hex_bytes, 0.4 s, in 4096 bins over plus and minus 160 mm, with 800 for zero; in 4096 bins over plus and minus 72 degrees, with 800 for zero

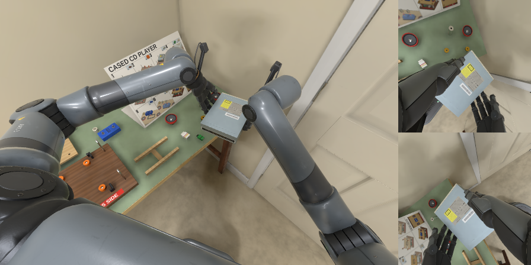R 122 446 452, -70 44 57, 56 83 5, 28, tips 58 103 74, 33 142 97, 6 152 102, -22 144 98. L 95 444 468, 87 38 -31, 20 -85 -48, 31, tips 58 -103 74, 34 -145 93, 6 -156 97, -22 -147 94. Base. Camera 1493, 0 80 60, 100 0 0

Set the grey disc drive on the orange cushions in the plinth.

800800800800800800DD0800800800800800800800800800800800800800800800800800800D618008008007FA80D80380081F82280780A80E800800854
